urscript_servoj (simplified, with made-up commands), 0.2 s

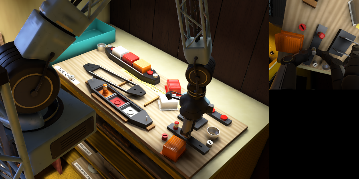R joints 17 41 -12 126 45 15 -83, 525 -234 69, 7 1 -100, 97 22 7, 9, tips 0 -19 175, 30 121 160, 0 14 177, -30 121 160. Torso joints 637. Base. Camera -221 -559 827, 63 50 -60, 64 -76 4
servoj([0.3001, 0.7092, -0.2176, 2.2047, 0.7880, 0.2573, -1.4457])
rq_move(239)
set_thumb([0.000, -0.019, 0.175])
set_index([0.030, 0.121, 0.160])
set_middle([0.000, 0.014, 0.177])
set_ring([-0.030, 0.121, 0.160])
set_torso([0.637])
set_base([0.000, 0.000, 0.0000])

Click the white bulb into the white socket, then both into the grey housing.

servoj([0.2721, 0.6864, -0.2552, 2.2050, 0.7732, 0.2889, -1.4128])
rq_move(255)
set_thumb([0.000, 0.009, 0.161])
set_index([0.030, 0.113, 0.166])
set_middle([0.000, -0.028, 0.151])
set_ring([-0.030, 0.113, 0.166])
set_base([0.000, 0.000, -0.0001])
